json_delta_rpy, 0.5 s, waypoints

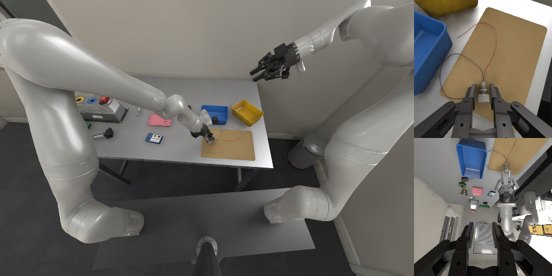R 541 -253 358, 5 82 -57, -100 0 -8, 34. L 440 -56 67, 14 -49 -86, -96 -27 0, 24. Camera 14 -5 693, 55 -4 -83, -7 -100 0

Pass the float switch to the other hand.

{"left": {"position": {"x": 2.6, "y": -12.9, "z": -32.8}, "rotation": {"roll": -0.1, "pitch": -0.1, "yaw": 0.0}}}
